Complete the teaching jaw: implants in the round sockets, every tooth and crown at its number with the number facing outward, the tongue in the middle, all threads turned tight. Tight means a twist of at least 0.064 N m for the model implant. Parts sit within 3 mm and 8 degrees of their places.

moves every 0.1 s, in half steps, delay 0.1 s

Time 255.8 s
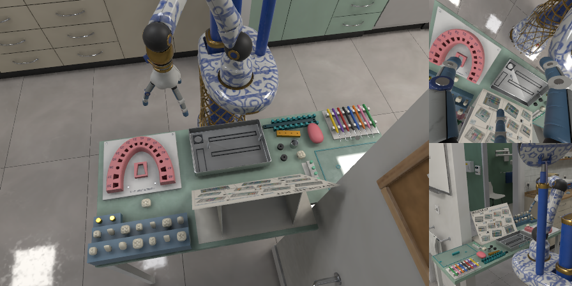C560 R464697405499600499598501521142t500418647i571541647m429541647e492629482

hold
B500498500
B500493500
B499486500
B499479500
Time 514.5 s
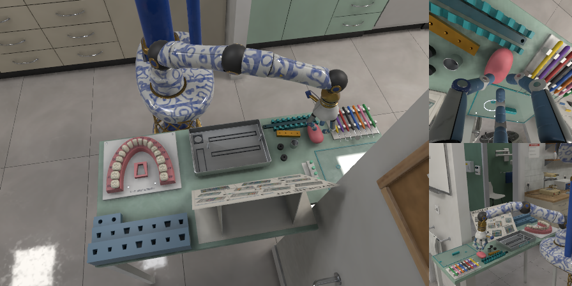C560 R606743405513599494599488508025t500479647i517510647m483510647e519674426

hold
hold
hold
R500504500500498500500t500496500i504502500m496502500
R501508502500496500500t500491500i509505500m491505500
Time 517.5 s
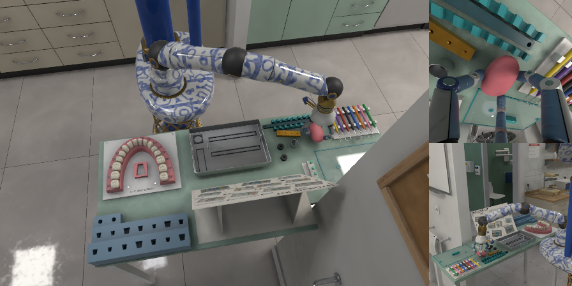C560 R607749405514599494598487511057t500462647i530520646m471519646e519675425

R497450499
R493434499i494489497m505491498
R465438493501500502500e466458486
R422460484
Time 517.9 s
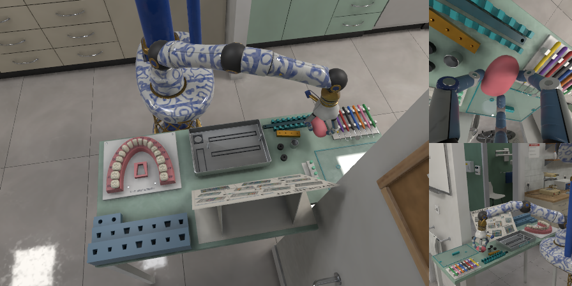C560 R605737405514599494598487511057t500461647i531519646m470518646e515669424

R391482475
R379492474501500502500
R379498474i495489497m504492498
R379500474
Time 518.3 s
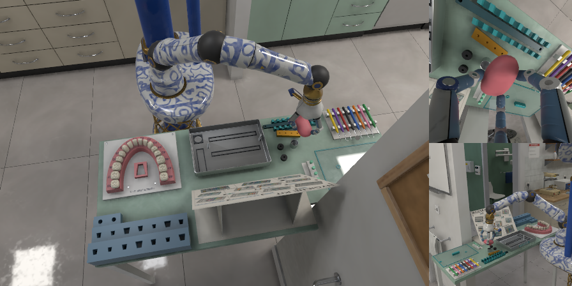C560 R582734399514599493598487512057t500461647i531519646m471518646e494650418

R379500474502500504500
R379500474m503492499
R381498473t500513497i489489497m510498498
R379498474502500504500e420464516
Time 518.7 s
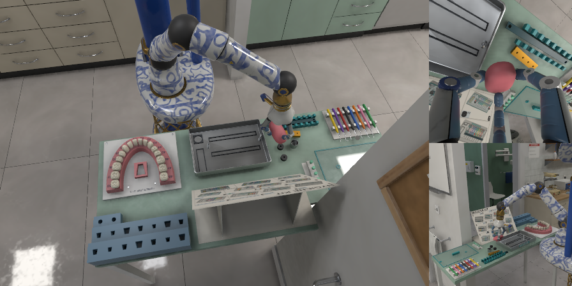C560 R557734393513599494599487512050t500465646i532516645m474510644e474639421

R379500474i487489496e425468520
R381500473i486488495m502499499e431470528
R381500473m499499500e437474534
R382500475500500504500e444478535
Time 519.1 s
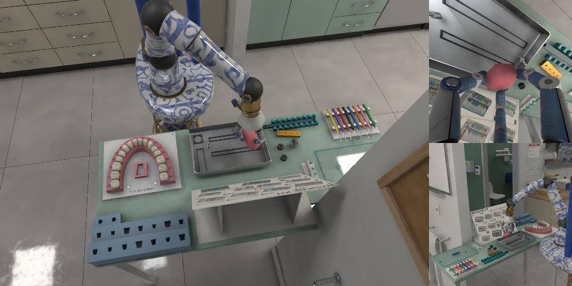C560 R530734387513599494599488512045t500467646i532517646m481511643e459632427

R382500475
R384498474
R381498473
R382500475
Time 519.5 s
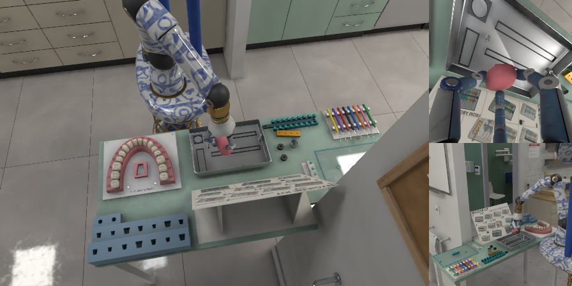C560 R504734381511599493599490512045t500467646i532517646m480510643e448628435

R384500474
R384498476
R384498476i487488495m499500501
R384498474
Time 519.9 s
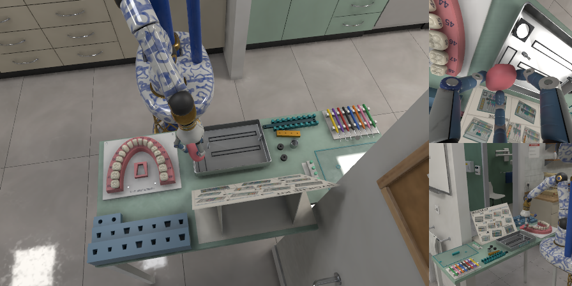C560 R478734375511599494599490512045t500467646i532517646m480510643e442626440

R384500474500500504500
R384500474
R384500474
R385502473
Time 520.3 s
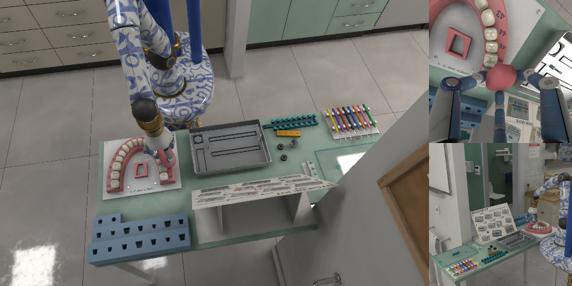C560 R452734369509599494599491512046t500467646i531518646m479510644e434628440

R406518478e449520483
R437546487
R470556493
R492546497
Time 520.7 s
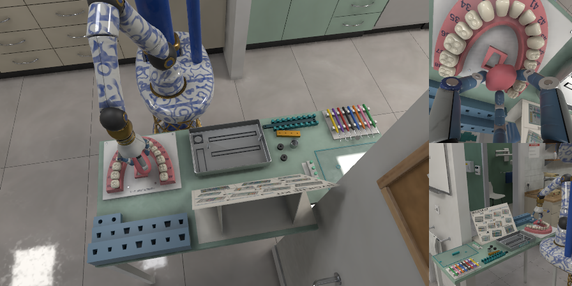C560 R434740364509599494599491512046t500467646i531518646m479510644e424633435

R500532500
R502518499
R503512501
Ri488489496m502498499
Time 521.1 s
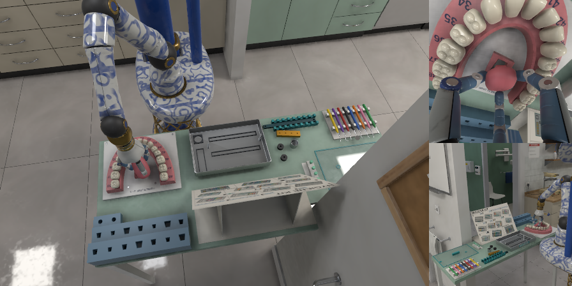C560 R434746364509599494599492512046t500468646i529516645m476511644e422634432

Rt501513497i488491496m506496498
hold
hold
Rt501511497m507495498
